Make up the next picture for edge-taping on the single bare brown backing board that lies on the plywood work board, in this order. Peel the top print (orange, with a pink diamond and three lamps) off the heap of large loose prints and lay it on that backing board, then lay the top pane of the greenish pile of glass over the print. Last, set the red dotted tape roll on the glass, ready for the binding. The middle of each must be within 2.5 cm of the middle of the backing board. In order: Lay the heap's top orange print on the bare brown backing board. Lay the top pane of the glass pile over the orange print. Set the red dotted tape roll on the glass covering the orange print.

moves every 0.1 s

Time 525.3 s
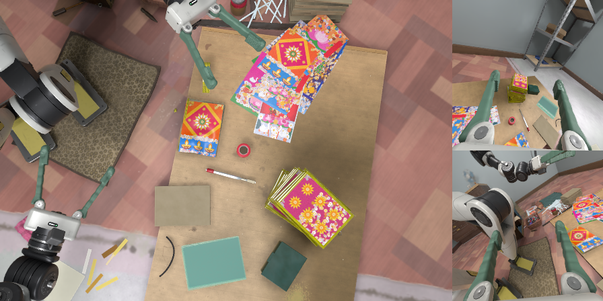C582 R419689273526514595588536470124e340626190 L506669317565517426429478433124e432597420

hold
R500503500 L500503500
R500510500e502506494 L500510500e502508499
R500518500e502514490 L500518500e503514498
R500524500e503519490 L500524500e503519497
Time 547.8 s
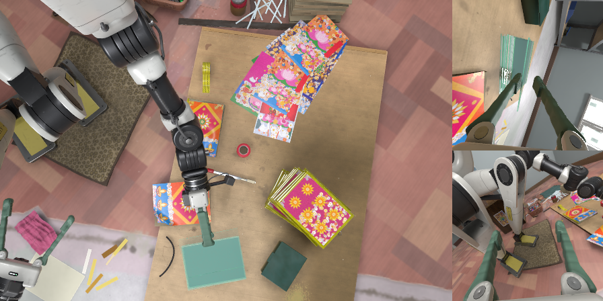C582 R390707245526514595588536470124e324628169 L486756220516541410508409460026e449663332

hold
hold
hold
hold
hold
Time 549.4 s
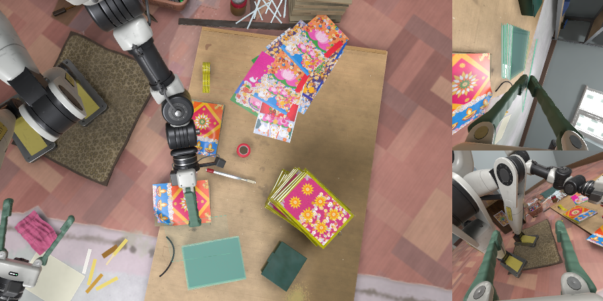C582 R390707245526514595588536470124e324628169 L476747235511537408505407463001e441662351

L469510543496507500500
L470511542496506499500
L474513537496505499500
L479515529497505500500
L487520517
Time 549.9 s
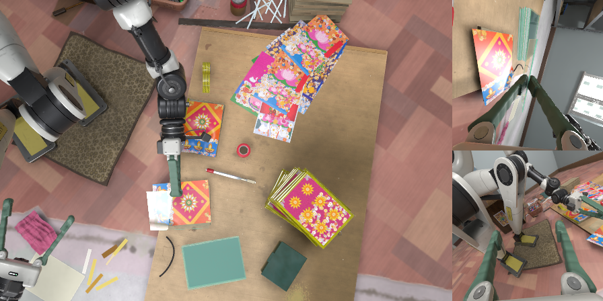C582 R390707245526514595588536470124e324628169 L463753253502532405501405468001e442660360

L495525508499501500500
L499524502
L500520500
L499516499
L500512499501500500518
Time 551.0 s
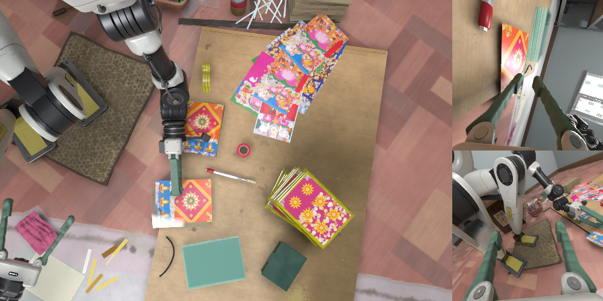C582 R390707245526514595588536470124e324628169 L461766255502531405501405469024e449663344

L500502500502500500500
L500504501505500500500
L500504501509500500500
L500504501512500500500
L501504500514500500500e483497522
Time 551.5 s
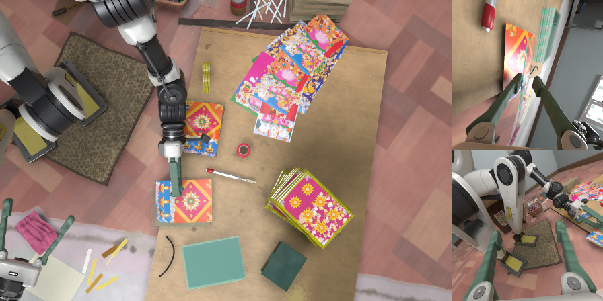C582 R390707245526514595588536470124e324628169 L461768255501545410501410455024e445662352

L501505501516500501500e483497517
L500505501516500501500e486497513
L499505501516500500500
L499504501516500500500
L500504501516500500500
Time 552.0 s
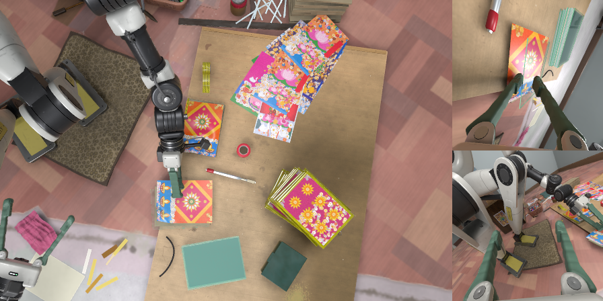C582 R390707245526514595588536470124e324628169 L461770255501569427501427431024e439660358

L500504501516500500500
L500504502516500500500
L500503504516500500500
L500503505516500500500
L500503506515500500500
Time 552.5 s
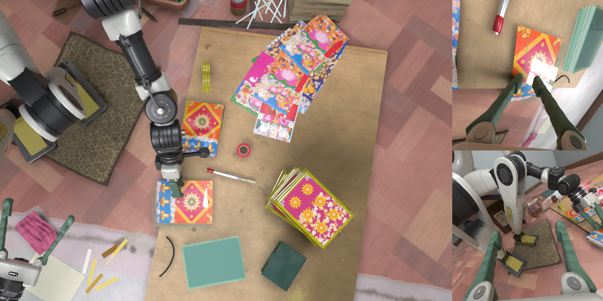C582 R390707245526514595588536470124e324628169 L461772257501585448501448415024e437661356

L500504507515500501500
L499503506513500501500
L500502504511500500500
L500501504508500500500
L500501502505500500500
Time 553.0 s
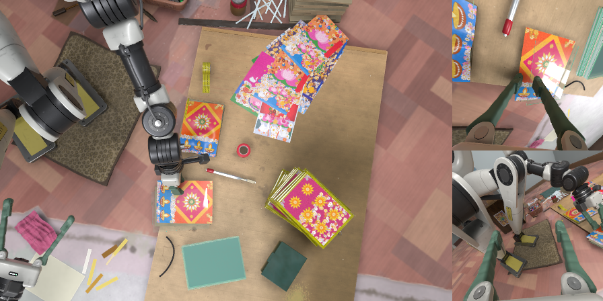C582 R390707245526514595588536470124e324628169 L461773260500594467502467406024e439662352

L500500501503500500500
L500500500
hold
hold
L501492501500500499500
L503482502500501498500e496498511
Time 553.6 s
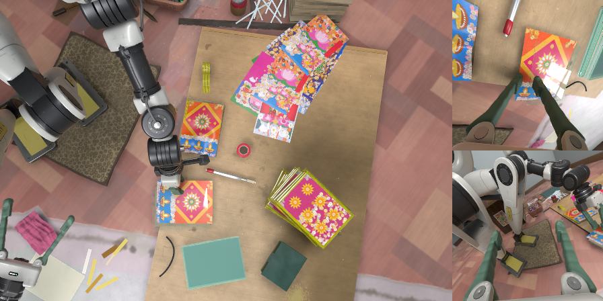C582 R390707245526514595588536470124e324628169 L461773260500595469502469405024e439662352

L509472504501503494500e499496518
L516468507502505491540
L525473513502507487500
L534483518502509484500
L541492521502510483500e530490521
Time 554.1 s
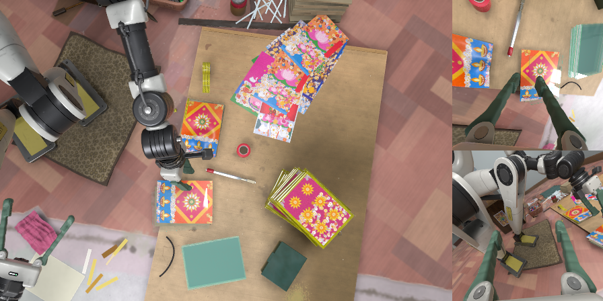C582 R390707245526514595588536470124e324628169 L472758265515595471486473405043e445659363

L545496522502510483500e529490517
L545498523503509483500e527490515
L545498523503509483500e526490513
L544498523502509483500
L544498523502509483500
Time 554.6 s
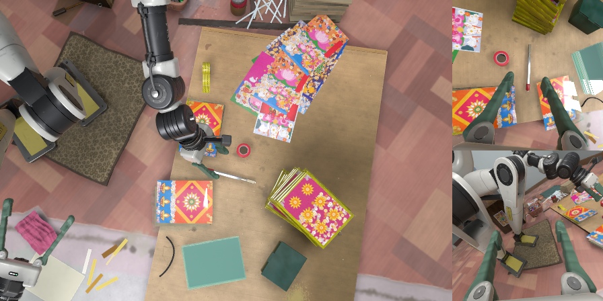C582 R390707245526514595588536470124e324628169 L495757277539587471463485408064e460653371

L544499522503509483500
L541500520503509484500
L530508516502506488500
L518517510501504492500
L508520504
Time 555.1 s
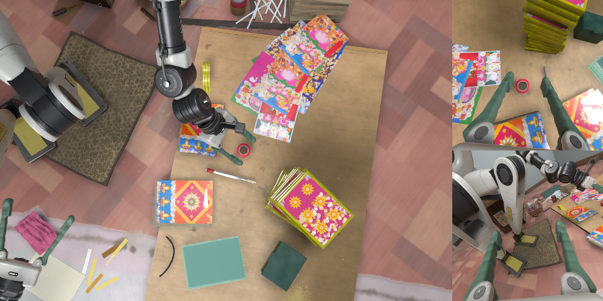C582 R390707245526514595588536470124e324628169 L513760286554577468449499414064e466651371

L502517501
L500510500
hold
hold
hold
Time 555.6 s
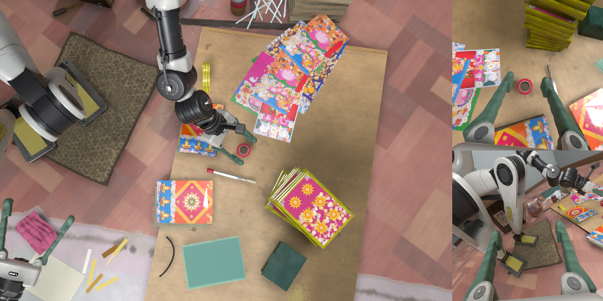C582 R390707245526514595588536470124e324628169 L514765287555577467449500414064e465653368

L499506502
L499513503
L499517502
L499517500
L499515500
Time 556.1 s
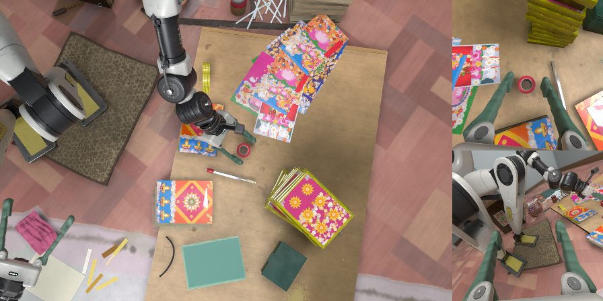C582 R390707245526514595588536470124e324628169 L514771288555577467449500414064e463655364

L499513500
L500508500
hold
hold
L500500501500500500474
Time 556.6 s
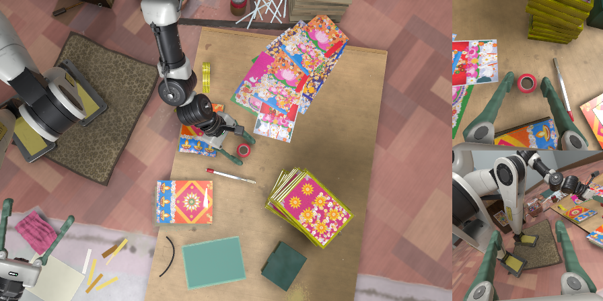C582 R390707245526514595588536470124e324628169 L514774288555577467449500414064e462656362

hold
hold
hold
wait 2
L500500500500500500493
L500500500500500500504
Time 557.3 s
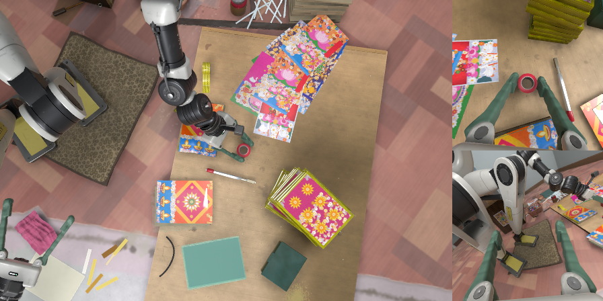C582 R390707245526514595588536470124e324628169 L514775288555577467449500414043e462656362

hold
hold
hold
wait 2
L500491500
L499481499
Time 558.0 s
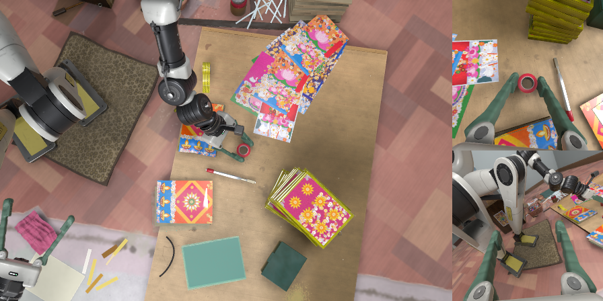C582 R390707245526514595588536470124e324628169 L513773288555577467449500414043e463656363

L497470497
L492466492500501500500
L480473481500504499500
L468486469499507499500e490505495
L460495462499509500500e485510486
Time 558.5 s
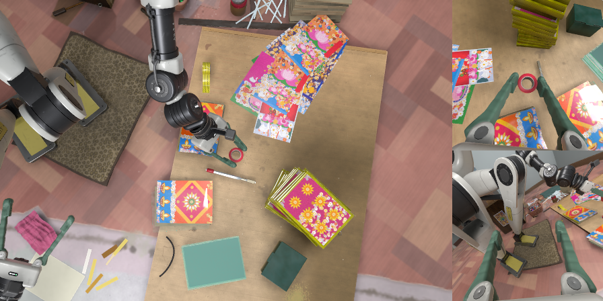C582 R390707245526514595588536470124e324628169 L505760280553577464444500417043e463653369

L458498460500509500500
L457500460500509500500
L457500460500509500500
L458500461500509500500
L458500461500509500500
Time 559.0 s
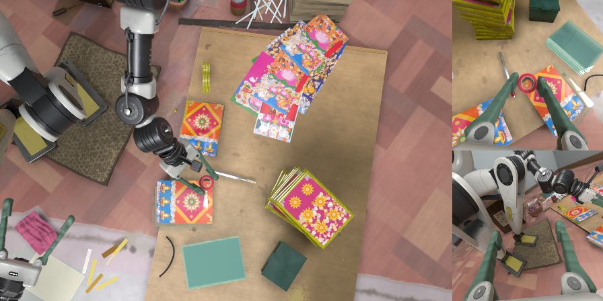C582 R390707245526514595588536470124e324628169 L483760259547577456432500427043e455659357

L459500462500508501500
L462501464500508501500
L470507473500507500500
L479514482499505500500
L490519491
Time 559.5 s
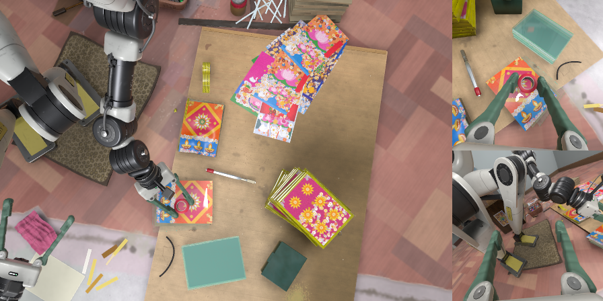C582 R390707245526514595588536470124e324628169 L466763243541576450423500436043e448663345

L497521497
L500517500
L500512501
L499509500
L500508500
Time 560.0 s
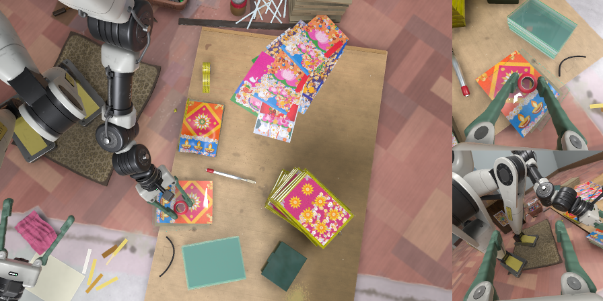C582 R390707245526514595588536470124e324628169 L465771242540576450422500437043e446663339

L500505500
hold
hold
L500501501501500500521
hold
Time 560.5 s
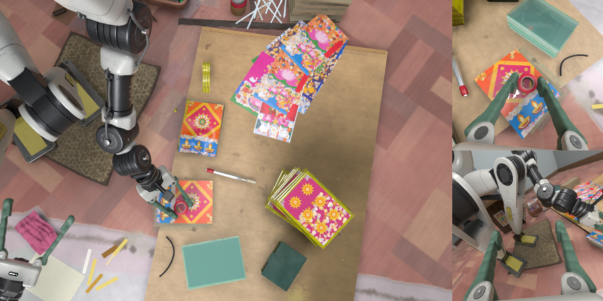C582 R390707245526514595588536470124e324628169 L465772242541577450423500437043e446664338

hold
hold
hold
hold
L500499500
L499492501
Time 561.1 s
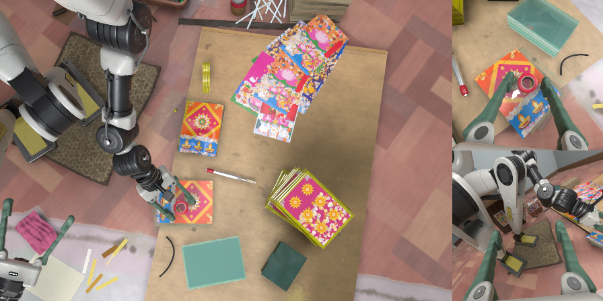C582 R390707245526514595588536470124e324628169 L465772242541577451423500437064e446664338

L498483503
L498476506
L500472508
L510471512
L520472515
